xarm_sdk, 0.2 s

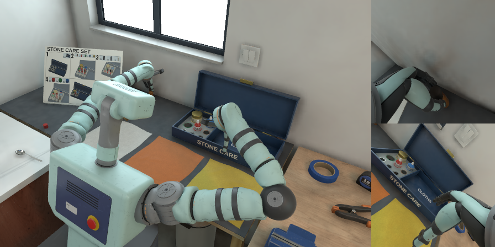R 460 -266 172, 0 0 -100, 100 0 0, 81, tips 13 -10 103, 18 89 104, 3 90 105. L 793 371 57, 26 -13 -96, -46 -89 -1, 37, tips 13 -14 104, 17 -64 106, 3 -65 105. Base. Camera -350 -564 849, 70 43 -57, 54 -84 3
right.set_servo_cartesian([459.8, -265.8, 172.3, -179.8, 0.0, 90.0])
right.set_gripper_position(850)
right.move_thumb(12.6, -10.4, 103.3)
right.move_index(17.8, 89.0, 104.3)
right.move_middle(3.4, 89.6, 105.3)
left.set_servo_cartesian([793.2, 371.0, 57.0, -179.6, -17.0, -27.7])
left.set_gripper_position(395)
left.move_thumb(12.9, -14.3, 104.5)
left.move_index(17.4, -64.0, 105.8)
left.move_middle(3.2, -64.7, 104.9)
base.move(0.0, 0.0, 0.0)

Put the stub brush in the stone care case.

right.set_servo_cartesian([459.8, -265.9, 172.2, -179.8, 0.0, 90.0])
left.set_servo_cartesian([793.2, 371.1, 57.0, -179.6, -16.9, -27.7])
left.set_gripper_position(330)
left.move_thumb(12.9, -18.3, 104.5)
left.move_index(17.4, -58.5, 104.8)
left.move_middle(3.2, -61.7, 104.9)
